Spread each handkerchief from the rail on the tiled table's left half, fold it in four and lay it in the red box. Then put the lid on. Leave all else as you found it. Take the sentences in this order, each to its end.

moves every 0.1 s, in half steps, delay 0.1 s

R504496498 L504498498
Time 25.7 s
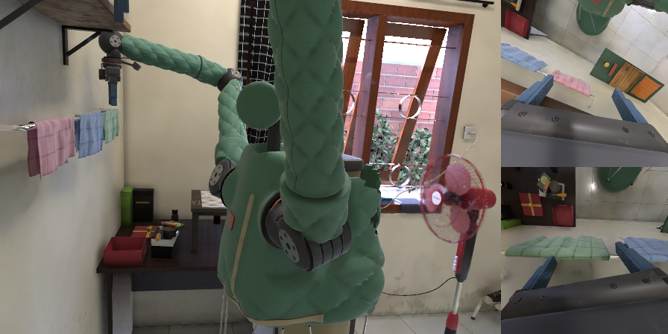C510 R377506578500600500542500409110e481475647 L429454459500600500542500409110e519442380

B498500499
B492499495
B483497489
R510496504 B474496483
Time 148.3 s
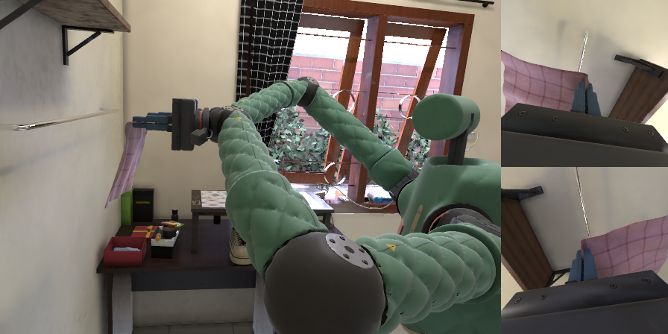C510 R434510495401500489500600500002e560483604 L439509448401500490500400500002e524538337

B523485440
B525484433
B527482427
B529480423
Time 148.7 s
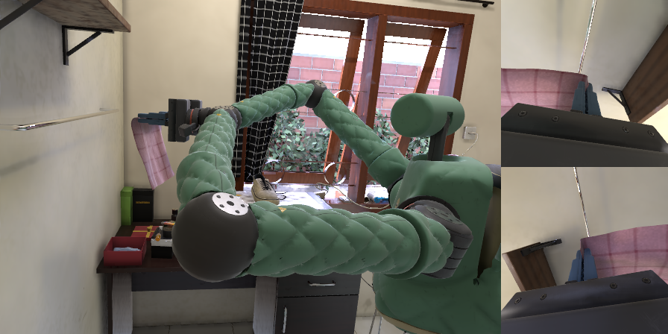C510 R432510542400500506500600500002e575483627 L429510495400500507500400501002e494538370

B529480422
B530479418
B529480423
B528482427
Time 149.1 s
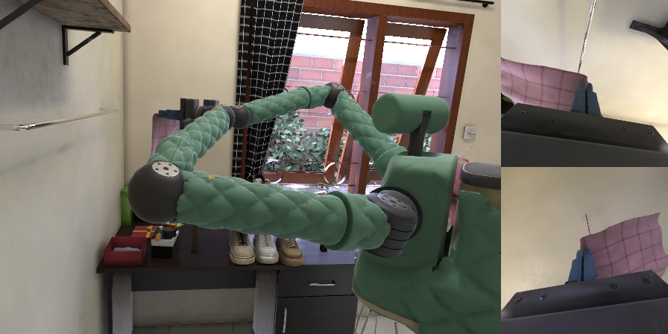C510 R442510603404500529499600500002e601483653 L429510558405500530500400500002e463538421

B525484434
B522485441
B519487448
B515490459
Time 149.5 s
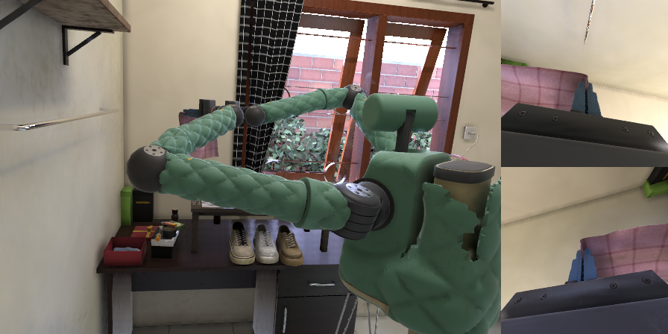C510 R462510652412499547499600500002e628482669 L440510610412500548500400500002e446538469

B512493470
B507496483
hold
hold
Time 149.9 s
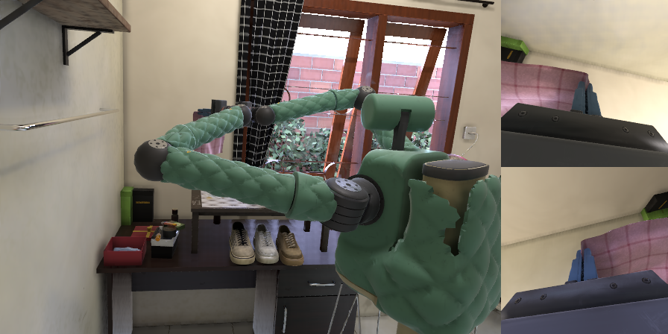C510 R475510673416500555499600500002e641482675 L449510634417500556500400501002e442538492

hold
hold
hold
hold
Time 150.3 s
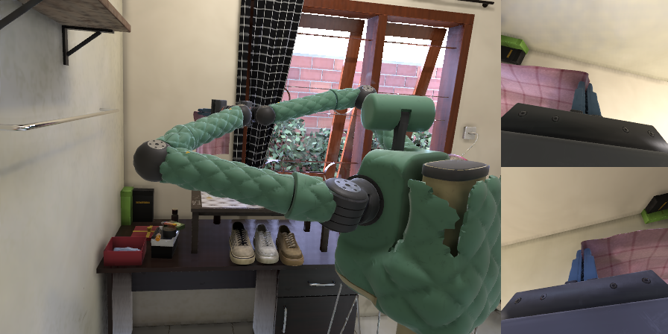C510 R475509672417499555499600500002e641482675 L449509633417500556500400500002e442538493

hold
hold
hold
L504496498
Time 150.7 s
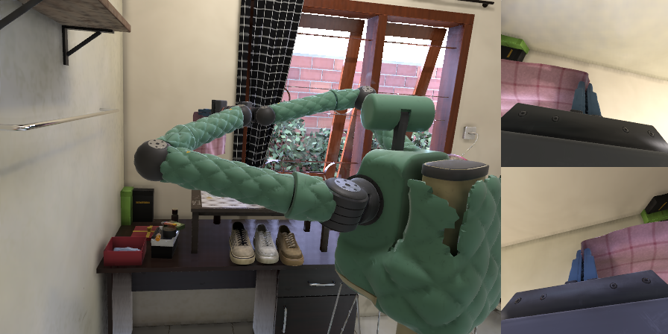C510 R475510673417500555499600500002e641483675 L449510634417500556500400500002e442538493

R506500503 L504498504
R507506510499504499500 L503504514499504499500
R509514517494508497500 L500514527494508497500
R509524525490516493500 L496526545490516493500
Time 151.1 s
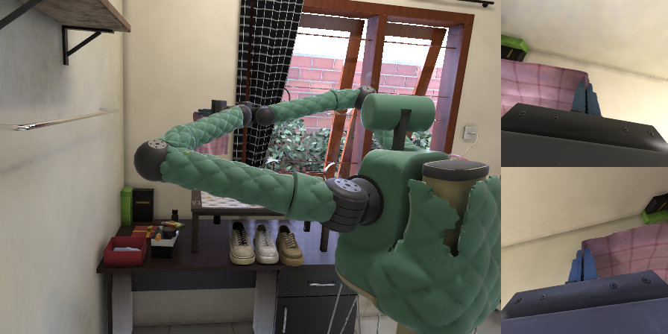C510 R475511674417500556500600500002e641483675 L449510635418500557500400501002e442538494

R511536535485522489500 L495536564487522491500
R514546543483526489500e466504493 L493544578483526489500
R519552547481528488500e464506494 L494552587481528488500
R520552549480530487500e462510494 L495554591480530487500
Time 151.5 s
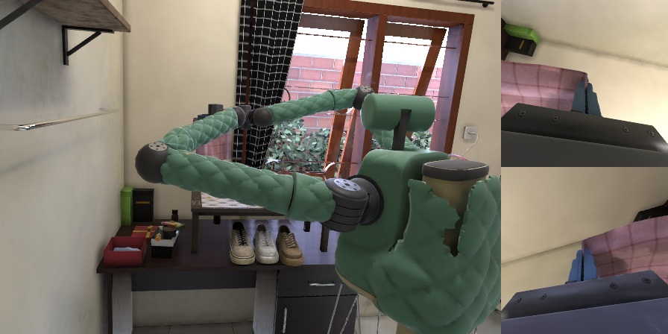C510 R477518681426511567505599490002e638483674 L447518648427511567495401511002e441541498

R520552549480530487500e459516497 L497552592480532487500
R520552549480530487500e456520500 L497552589481532488500
R520552549480530487500e455524502 L495552588481530488500
R520552546480530487500e453528503 L495552585480530487500
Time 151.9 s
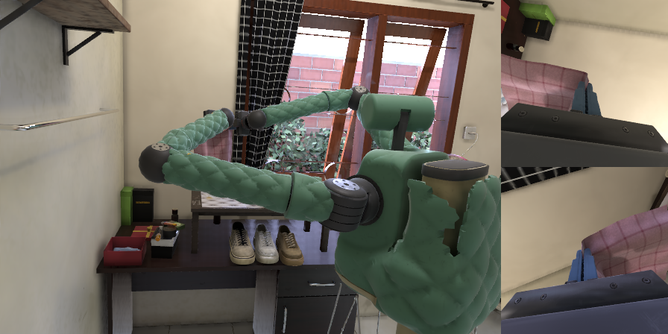C510 R480530692444528578510596473002e632483673 L444530668445528578490404527002e442542506

R522552544480530487500e452532505 L495552585480530487500
R522552544481530488500e452534505 L496552586481530488500
R520552546481530488500e451540506 L496552586481530488500
R518550549481528488500e451544509 L495550588481528488500
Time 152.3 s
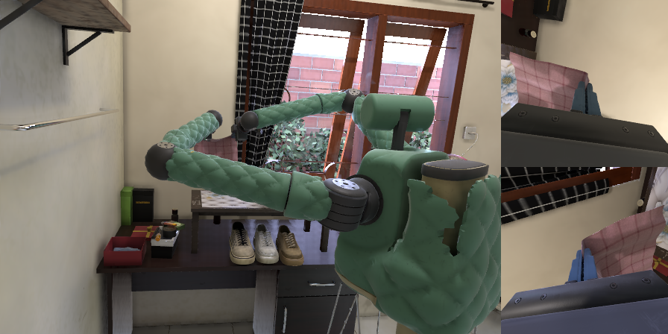C510 R484543702466544583512590457002e626487673 L442543686465544583488410543002e443542518

R515550555478524488500e452550513 L494548589481524488500
R510548566480518489500e460556517 L494546592480518489500
R503544576480512492500e463562520 L492544591480512492500
R498542582480506495500e464566524 L491542590481506496500
